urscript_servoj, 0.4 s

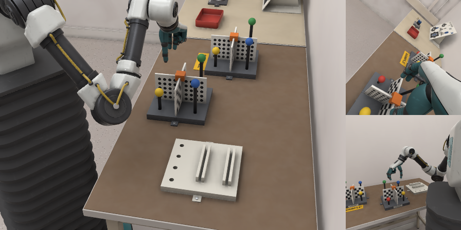R joints 12 38 134 57 -96 -1, 406 -244 222, -1 1 -100, 79 61 0, 70, tips 15 4 124, 24 89 126, 7 89 125, -10 40 66, -22 39 60. Torso joints 431. Base. Camera -346 -1236 901, 49 63 -60, 78 -62 -3
servoj([0.2087, 0.6601, 2.3397, 0.9918, -1.6807, -0.0145])
rq_move(70)
set_thumb([0.015, 0.004, 0.124])
set_index([0.024, 0.089, 0.126])
set_middle([0.007, 0.089, 0.125])
set_ring([-0.010, 0.040, 0.066])
set_little([-0.022, 0.039, 0.060])
set_torso([0.431])
set_base([0.000, 0.000, 0.0000])

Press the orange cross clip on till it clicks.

servoj([0.2188, 0.6816, 2.3570, 1.0218, -1.6845, 0.0184])
rq_move(69)
set_index([0.024, 0.089, 0.125])
set_middle([0.006, 0.089, 0.125])
set_little([-0.021, 0.039, 0.059])
